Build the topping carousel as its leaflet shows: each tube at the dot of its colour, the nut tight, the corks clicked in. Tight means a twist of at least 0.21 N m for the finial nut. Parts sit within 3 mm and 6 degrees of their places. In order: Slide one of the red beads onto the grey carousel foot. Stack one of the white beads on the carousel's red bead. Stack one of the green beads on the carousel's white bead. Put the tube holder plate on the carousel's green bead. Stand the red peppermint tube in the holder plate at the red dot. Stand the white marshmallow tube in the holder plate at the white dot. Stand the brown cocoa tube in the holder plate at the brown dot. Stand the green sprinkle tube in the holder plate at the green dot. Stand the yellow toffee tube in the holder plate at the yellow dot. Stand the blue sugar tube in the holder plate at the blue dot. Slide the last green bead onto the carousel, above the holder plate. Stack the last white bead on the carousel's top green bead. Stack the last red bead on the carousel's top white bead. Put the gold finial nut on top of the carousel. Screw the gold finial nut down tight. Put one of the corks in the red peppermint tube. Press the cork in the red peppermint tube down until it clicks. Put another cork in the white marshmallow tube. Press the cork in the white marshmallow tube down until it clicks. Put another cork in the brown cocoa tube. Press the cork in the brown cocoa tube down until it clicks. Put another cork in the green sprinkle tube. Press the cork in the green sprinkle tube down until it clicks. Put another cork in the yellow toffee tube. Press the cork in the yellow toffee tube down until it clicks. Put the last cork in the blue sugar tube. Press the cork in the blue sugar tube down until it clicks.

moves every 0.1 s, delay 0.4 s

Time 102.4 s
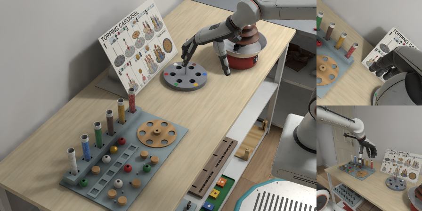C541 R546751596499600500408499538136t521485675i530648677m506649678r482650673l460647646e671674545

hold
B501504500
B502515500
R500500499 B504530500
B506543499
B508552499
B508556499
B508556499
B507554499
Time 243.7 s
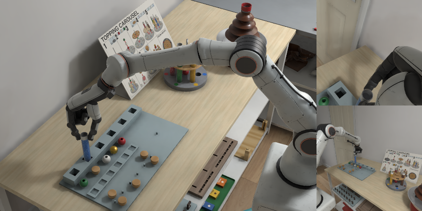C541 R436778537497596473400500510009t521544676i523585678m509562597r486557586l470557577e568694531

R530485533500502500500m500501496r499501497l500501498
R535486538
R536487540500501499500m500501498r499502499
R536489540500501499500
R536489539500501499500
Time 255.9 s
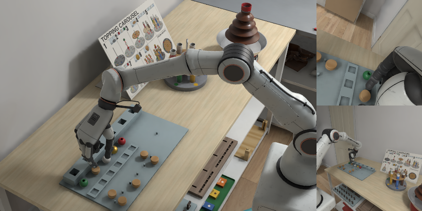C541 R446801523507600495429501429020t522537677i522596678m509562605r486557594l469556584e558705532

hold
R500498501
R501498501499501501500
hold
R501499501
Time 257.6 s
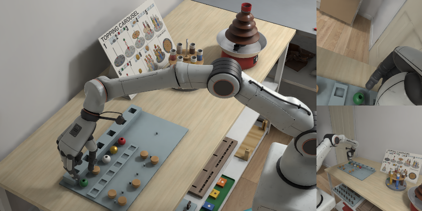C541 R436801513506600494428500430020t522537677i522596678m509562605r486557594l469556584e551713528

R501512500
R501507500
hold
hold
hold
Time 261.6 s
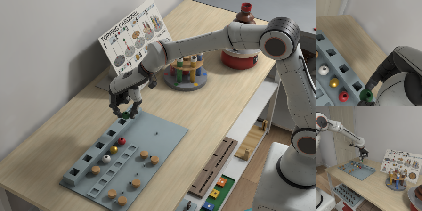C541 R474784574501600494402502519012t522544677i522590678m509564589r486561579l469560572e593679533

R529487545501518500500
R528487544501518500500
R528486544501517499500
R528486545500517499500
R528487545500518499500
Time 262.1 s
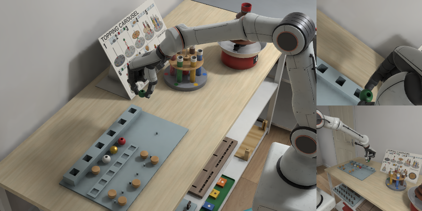C541 R489777598498600494414501550012t522544677i522590678m509564589r486561579l469560572e601677534

R529487545501518499500
R529486545501518500500
R528486543501518500500
R527486543501518499500
R526485542501518499500
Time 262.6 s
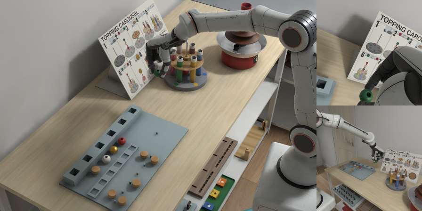C541 R504770622495600493435502576012t522544677i522590678m509564589r486561579l469560572e604676537

R527485542501518499500
R527486542502518499500
R526486541502518499500
R524487538502517499500
R523489536502516499500
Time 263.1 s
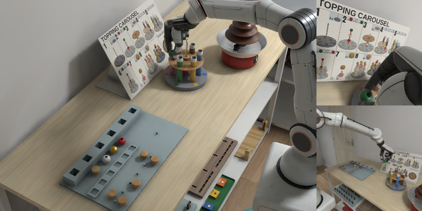C541 R518763645492600495464502593012t522544677i522590678m509564589r486561579l469560572e605678542

R519493529502513499500
R513497520501509499500
R506500510501505499500
R502500504
hold
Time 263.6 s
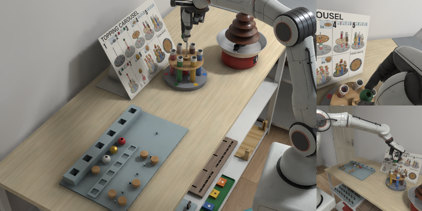C541 R532757666491600499495501600012t522544677i522590678m509564589r486561579l469560572e603681550

R501498499
hold
R500501498t500512497i501489497m500500501r500500501
R498505497t501517495i502484495
R497508497t501517495i502483495
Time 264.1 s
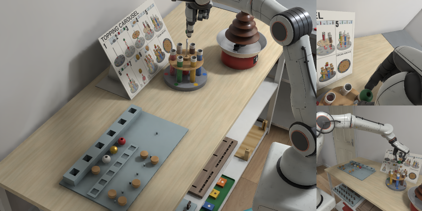C541 R534757670492600500501500600012t522544677i522590678m509564589r486561579l469560572e602682552

R497508497t502518495i503483495r500500499
R498506497
R499504498m500500499
R501504499
R501505499
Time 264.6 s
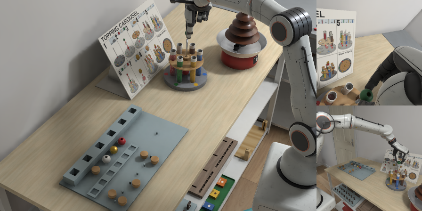C541 R533760669492600500501500600010t521545676i522589678m509564589r486561580l469560573e601683552

R501506499
R501508499
R501514499
R501518499
R501524499
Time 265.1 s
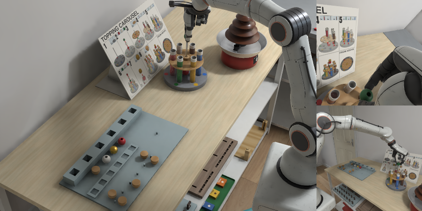C541 R532763669492600500501500600010t521545676i522589678m509564589r486561580l469560572e601683552

R501532499
R501532499
R501526499
R501518499
R501511499
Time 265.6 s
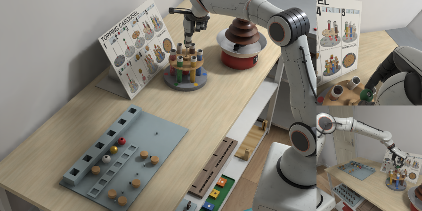C541 R532773669492600500501500600010t521545676i522589678m509564589r486561580l469560572e599684554

R501506499
hold
hold
Rt502513496i501487496
Rt500504499i500496499
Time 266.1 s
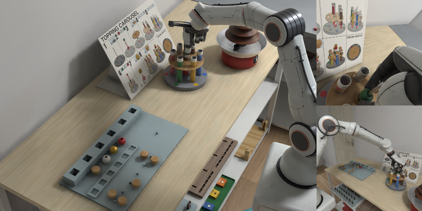C541 R532785669492600500501500600010t521545676i522589678m509564589r486561580l469560572e598686556

R501499499t500499500i500501500
Rt500499500
Rt500498500i500502500
Rt500498500i500502500
Rt500494500i500505500m500499503r500499502l500499502
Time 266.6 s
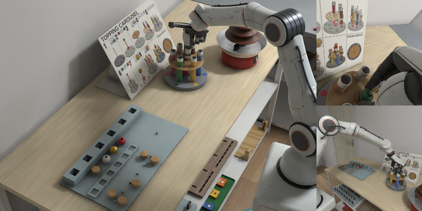C541 R532785669492600500501500600011t521544676i522590678m509564589r486561580l469560572e598686556

Rt500495500i500504500r500498506l500500504
Rm500497510r500498505l500499505
R500498499i499500500m500498511r500498509l502496506
Rm500500505l501496505
Rm499500503r500499506l501499505
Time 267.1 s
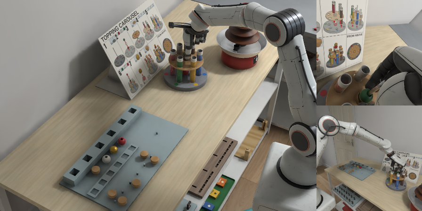C541 R533785669492600500501500600020t521538677i522595678m509563591r486559582l469559575e598686556

Rm499500503l500500503
Rr500500502l500500502
R501493498m500501503l500500502
R500481498
R498472497500501501500m500501502
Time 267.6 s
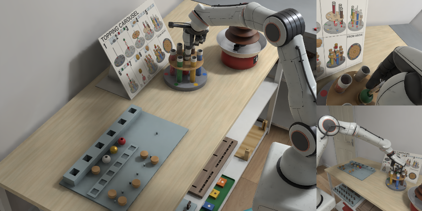C541 R532785669492600500501500600020t521537677i521596678m509560601r486557593l470556583e598686556

R495470495500503501500m500501502
R490475489501504501500
R485482483501506502500
R479491474501507502500
R473499466500508502500
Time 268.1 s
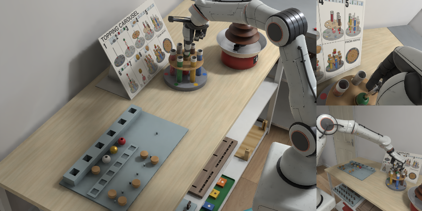C541 R531775668491600500503500600020t521537677i521596678m509561604r486557594l469556585e599684554

R470503459500509502500
R470505457500508502500
R471507457499507501500
R472508457499507501500
R472508455499507501500
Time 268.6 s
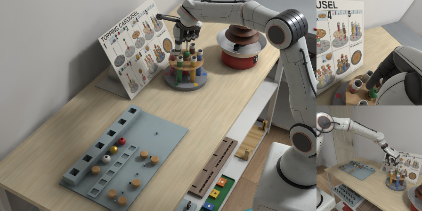C541 R518771653486599504517499598021t521537677i521596678m509561605r486557594l469556585e596682546

R473508455499507501500
R473509455499507501500
R474509455499507501500
R474509455499507501500
R474509455499507501500
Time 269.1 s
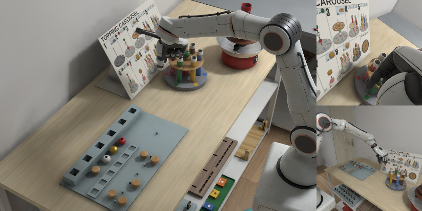C541 R503775630484599506531499595021t521537677i521596678m509561605r486557594l469556585e590682539

R475510455500507501500
R476510455500507501500
R476510455500507502500
R476510455500507502500
R476511454501508502500
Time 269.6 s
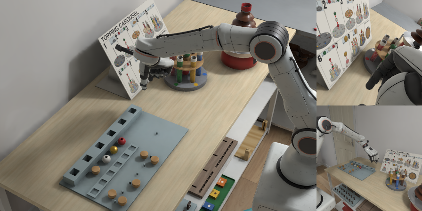C541 R488780605483598509544500590021t521537677i521596678m509561605r486557594l469556585e580686533

R477511454501508502500
R477511455501507502500
R477510455502507503500
R478511455502508503500
R478511454502508503500
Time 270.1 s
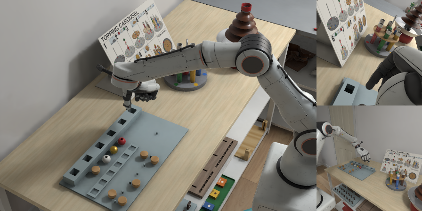C541 R475786580482597514558499582021t521537677i521596678m509561605r486557594l469556585e568693526

R478512455502507503500
R477512455502507503500
R478513457502507504500
R479515459502507504500
R483515467501505503500
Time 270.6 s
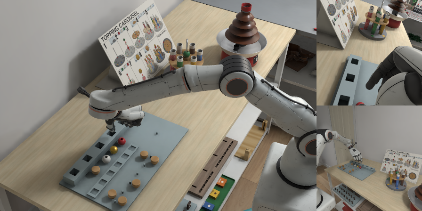C541 R462792556480595522569498572021t521537677i521596678m509561605r486557594l469556585e555706515

R489515478500503502500
R495510490
R498503498500500501500
R500499501
hold
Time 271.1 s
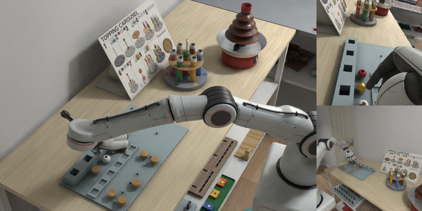C541 R452800536478594528577499563021t521537677i521596678m509561605r486557594l469556585e544726506

hold
hold
hold
R501499502
hold
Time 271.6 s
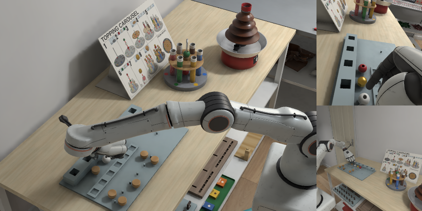C541 R451801535478593528578500563021t521537677i521596678m509561605r486557594l469556585e544727506

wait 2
R506507504
R510514507
R510518507
R506517504
R504516502
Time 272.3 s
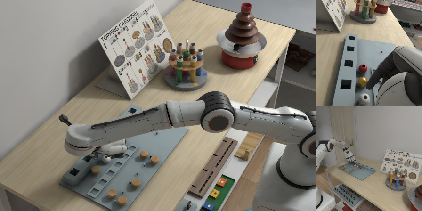C541 R451801536478593528577500563021t521537677i521596678m509561605r486557594l469556585e544726506

R502513501
R502507501
hold
hold
R501499500
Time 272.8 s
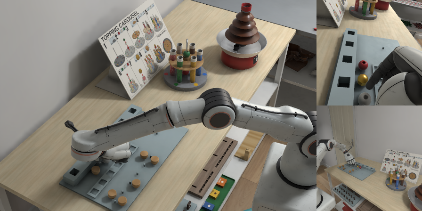C541 R454811538478593528578500563021t521537677i521596678m509561605r486557594l469556585e544726507

Rt500503500i500497500
Rt500505500i500494500
hold
Rt499504500i500494500
Rt499504500
Rt499500500i500498500
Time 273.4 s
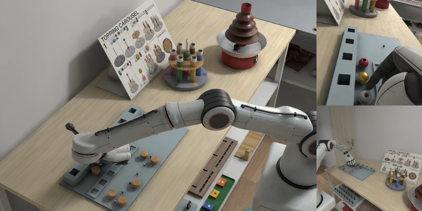C541 R454813538478593528578500563019t522538677i521595678m509561605r486557594l469556585e544726507

Rt500503499i501495498m500500499r500500499l501500499
Rt500507498i501492497m500499495r500500496l501501496
R501498501t501507498i501493498
R501490501t500506498i500496499m500500495r500500496l501501496
R502481501t500504499i500498500m500500495r500500496l500501497
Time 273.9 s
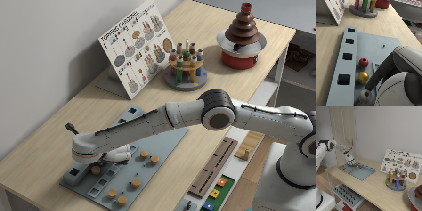C541 R454813538478593528578500563013t521542677i522590679m509562605r486557593l469556585e544726507

R504478505l500500497
R509481512m500501497r499501498l500500498
R515482524499500499500i501496499m500501499r499502499
R522480535
R527481541
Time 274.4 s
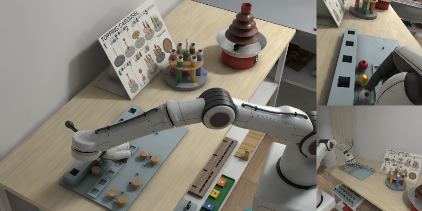C541 R454807539477593528577500563012t521542676i522589678m509561598r486557587l470557579e546722507

R528483542499501499500t501505499i500495499m500500499r500501499
R529483544t501506499i500494499m500500498r500501498l500501498
R529484544t501507498i500493498m500501497r500501497
R528484542500500499500t501508498i501493498m500501496r500501496l500501497
R528484543500500498500l500501497
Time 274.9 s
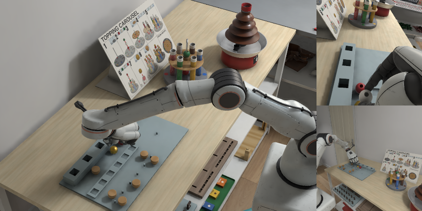C541 R464798555478594527577500564012t521542676i522588678m509562596r486559586l470557577e555706516

R529484544m500501497r500501497
R529485543
R530484544
R529484543500501500500
R529485543
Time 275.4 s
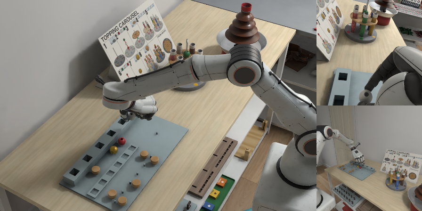C541 R480790579479595525577500564012t522542676i522588678m510563591r486560581l469559573e567694525

R529485543
R529485543
R529484543501500500500
R529484543
R529484542
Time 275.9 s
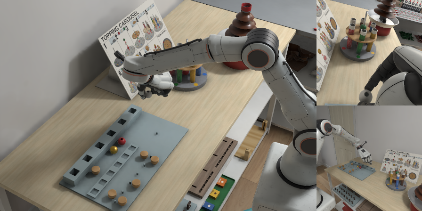C541 R495782602479595525577500564013t522542676i522588678m510564590r486560580l469559573e579686532

R529484542
R529484542502501501500
R529482542
R529482541
R528481541
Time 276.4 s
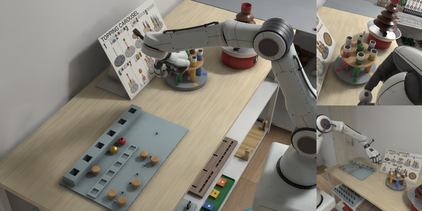C541 R511774626479595525577501564013t522542676i522588678m510564590r486560580l469559573e588683538

R527481541t500507499i501494498
R527482539502500501500i501493498
R524485535
R518491525
R511496515m500500499r499501499l501500499
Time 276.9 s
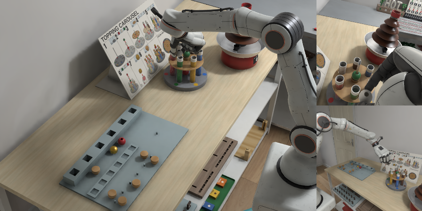C541 R526765649478594526577501564013t522542676i522588678m510564590r486560580l469559573e594682544

R505499506
Ri500494499
Rt500504499i500497499m499499502r500499502l501500502
R501499499501501500500m499499504r500499503l501499503
Rt500503499m500499505r500499504l501499504
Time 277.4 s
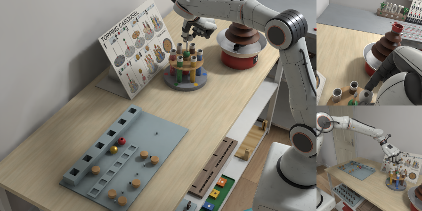C541 R536760663477594526577501564013t522542677i522588678m510564589r486561580l469559572e597682547

Rm500499504r500499503l501499503
hold
hold
R500499498m500500502r500499501l501500501
hold
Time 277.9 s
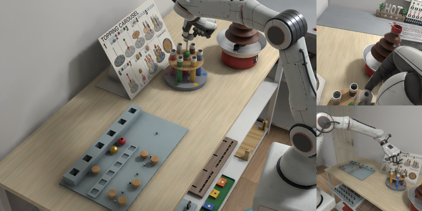C541 R536760663478593528578500563012t522542676i522589678m509563593r486560583l469558576e597682547

R501499498
hold
hold
hold
R498500505t500507499i501493499m500501499r500501499
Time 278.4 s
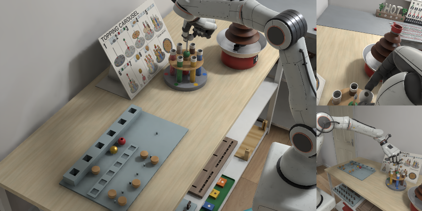C541 R536760663478593528578500563012t522542676i522589678m509562596r486558585l470557577e597682547

R495502511t500508498i501492498m500501497r500501497l500501498
R495502513m500501496r500501496l500501497
R496502510t500508498i501491498m500501496r500501496l500501497
R499502505i501492498m500501497l500501497
R500503501m500501498r500502498
R501503499
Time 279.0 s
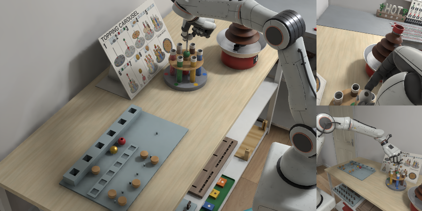C541 R534761666478594527578500563012t522543676i522588678m509563594r486559584l469558576e594684550

R501505499m500500499
R501507499
R501509499
R501515499
R501522499
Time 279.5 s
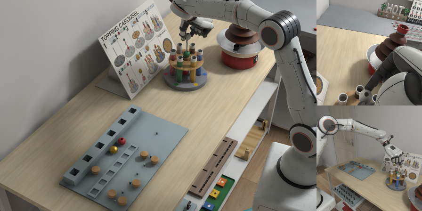C541 R533763668478594528578500563012t522543676i522588678m510564590r486561580l469559573e593685552

R501525499
R501523499
R501517499
R501510499
R501504499r499500499
